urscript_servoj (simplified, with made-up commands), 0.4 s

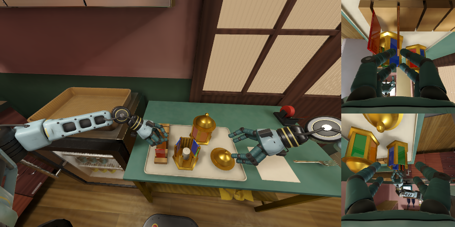R joints 61 95 -66 127 -52 58 28, 375 -222 1016, 11 70 -71, -99 16 0, 69, tips 19 -43 131, 19 43 131, -19 43 131, -19 -43 131. L joints 76 58 -91 112 -69 46 41, 439 71 943, 3 -71 -71, 100 4 0, 7, tips 19 11 131, 19 -12 131, -19 -11 131, -19 11 131. Torso joints 706. Base. Camera 135 6 1410, 72 6 -70, 8 -100 0
right: servoj([1.0636, 1.6642, -1.1581, 2.2117, -0.9093, 1.0040, 0.4802])
right: rq_move(96)
right: set_thumb([0.019, -0.043, 0.131])
right: set_index([0.019, 0.043, 0.131])
right: set_middle([-0.019, 0.043, 0.131])
right: set_ring([-0.019, -0.043, 0.131])
left: servoj([1.3315, 1.0154, -1.5897, 1.9485, -1.2031, 0.8010, 0.7132])
left: rq_move(239)
left: set_thumb([0.019, 0.011, 0.131])
left: set_index([0.019, -0.012, 0.131])
left: set_middle([-0.019, -0.011, 0.131])
left: set_ring([-0.019, 0.011, 0.131])
set_torso([0.706])
set_base([0.000, 0.000, 0.0000])

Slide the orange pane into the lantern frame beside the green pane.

right: set_index([0.019, 0.044, 0.131])
left: servoj([1.3238, 1.0119, -1.5938, 1.9452, -1.2105, 0.7919, 0.7109])
left: rq_move(255)
left: set_thumb([0.019, 0.005, 0.129])
left: set_index([0.019, -0.003, 0.128])
left: set_middle([-0.019, -0.001, 0.128])
left: set_ring([-0.019, 0.001, 0.128])
